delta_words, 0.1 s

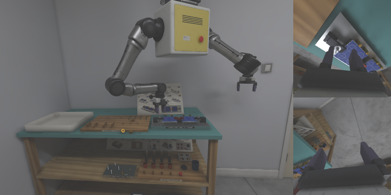R 781 191 1085, -1 100 0, 93 1 -37, 94. L 88 304 978, 0 100 0, 88 0 47, 44. Base. Camera 1228, -1 20 98, 100 4 0

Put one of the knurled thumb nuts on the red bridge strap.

R right 0 tipaway 0 L left 65 down 1 away 11 ccw 8
